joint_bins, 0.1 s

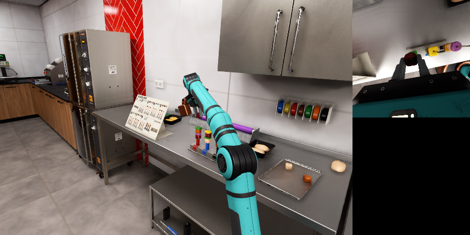R joints -72 19 52 -18 99 -122, 359 716 251, 34 6 -94, 17 -99 0, 29. Base. Camera -396 -180 602, 52 80 -31, 84 -55 1

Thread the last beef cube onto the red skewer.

128 127 132 128 126 129 55 128 128 128
